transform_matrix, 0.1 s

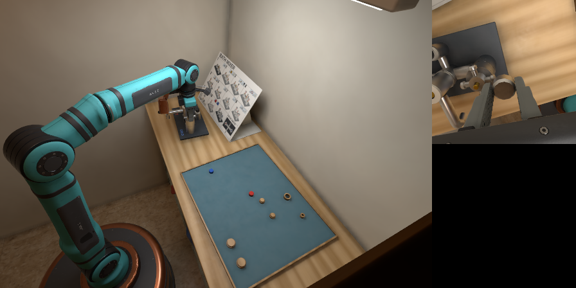R 679 125 145, -1 0 -100, -44 -90 1, 31. Camera 214 -563 825, 46 51 -73, 74 -67 0
matrix: 0.898 -0.441 -0.006 0.679 -0.441 -0.898 -0.003 0.125 -0.005 0.005 -1.000 0.145; gripper: 0.031

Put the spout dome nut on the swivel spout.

matrix: 0.979 -0.202 -0.003 0.709 -0.202 -0.979 0.005 0.181 -0.004 -0.004 -1.000 0.162; gripper: 0.019
